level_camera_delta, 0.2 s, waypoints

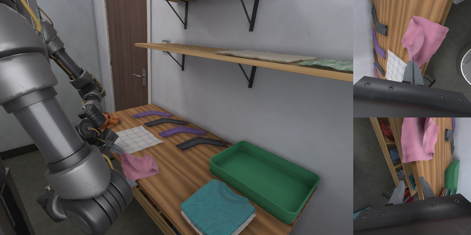R -155 566 549, 57 65 50, 48 -76 43, 40. L -225 492 694, 51 73 45, -55 68 -48, 2. Base. Camera 585, 2 41 91, 100 -5 0

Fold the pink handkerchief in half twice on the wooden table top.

R492505508503500497500 L496499505499499501498 B500500500
